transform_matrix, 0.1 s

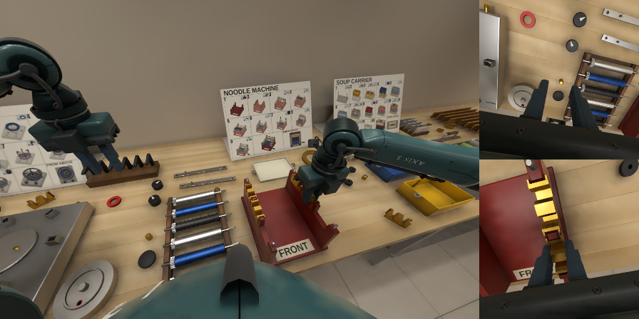R 379 -201 99, 0 0 -100, 25 -97 0, 19. L 379 309 225, 0 1 -100, 26 -96 -1, 32. Base. Head 0 42. Camera 113 0 487, 74 0 -67, 0 -100 0
right matrix: 0.967 0.253 0.003 0.379 0.253 -0.967 -0.002 -0.201 0.002 0.003 -1.000 0.099; gripper: 0.019
left matrix: 0.965 0.263 0.003 0.379 0.263 -0.965 0.008 0.309 0.005 -0.007 -1.000 0.225; gripper: 0.032
base: 0.000 0.000 0.000
head: -0.001 0.733

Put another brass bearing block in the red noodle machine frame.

right matrix: 0.968 0.252 0.003 0.379 0.252 -0.968 -0.001 -0.201 0.002 0.002 -1.000 0.099; gripper: 0.000
left matrix: 0.958 0.288 0.003 0.379 0.288 -0.957 0.008 0.314 0.005 -0.007 -1.000 0.224
